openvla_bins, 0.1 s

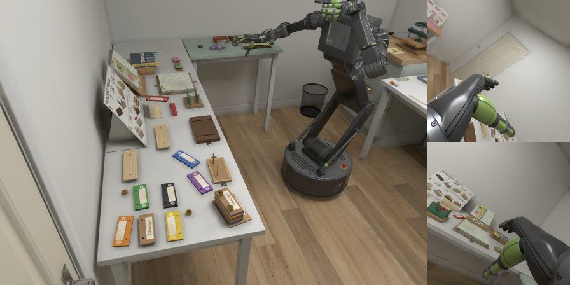R 172 -600 2032, -67 66 34, -73 -47 -50, 96, tips 15 -12 123, 21 106 124, 4 106 125, -13 107 122, -28 104 102. L 459 -592 1351, -99 -9 -5, 1 -59 80, 96, tips 15 12 123, 21 -106 124, 4 -106 125, -13 -107 122, -28 -104 102. Base. Camera 927, 1 -80 -60

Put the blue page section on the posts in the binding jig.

128 128 128 128 128 128 255 128 128 128 128 128 128 128 128 128 128 128 128 128 128 128 128 128 128 128 128 128 255 128 128 128 128 128 128 128 128 128 128 128 128 128 128 128 135 137 126
